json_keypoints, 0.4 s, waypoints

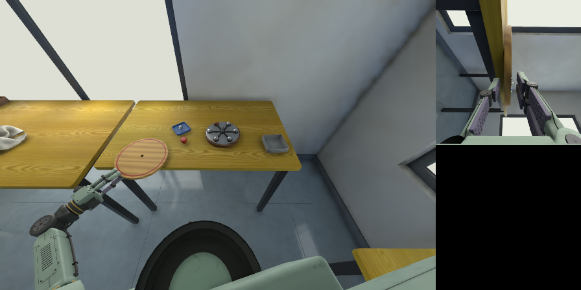R 665 335 9, 66 -75 0, 0 0 100, 32. Base. Camera 233 -19 580, 65 -17 -74, -24 -97 0
{"arm": {"points": [585.6, 424.5, 9.0, 665.0, 334.4, -16.7, 665.1, 334.6, 35.2]}, "base": [0.0, 0.0, 0.000]}

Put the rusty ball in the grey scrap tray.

{"arm": {"points": [585.4, 420.9, 99.6, 642.2, 330.8, 36.8, 647.5, 314.1, 94.0]}, "base": [0.0, 0.2, 0.000]}
